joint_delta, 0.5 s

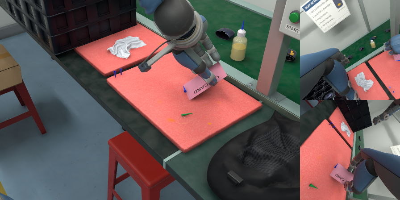R joints 106 -10 -31 86 -54 52 -1, 838 -371 832, 51 -28 -81, 42 91 -4, 47, tips 26 37 197, 37 110 199, 7 111 200, -22 106 194. L joints 126 2 40 94 83 40 -85, 753 -8 1007, 0 0 -100, -100 0 0, 154, tips 26 17 196, 37 -167 199, 7 -168 200, -22 -169 194. Torso joints 305. Camera 240 -905 1373, 46 62 -63, 80 -61 -2

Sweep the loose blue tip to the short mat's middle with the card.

R497509497491458528497485t500504499i500499500m500497500r500500500
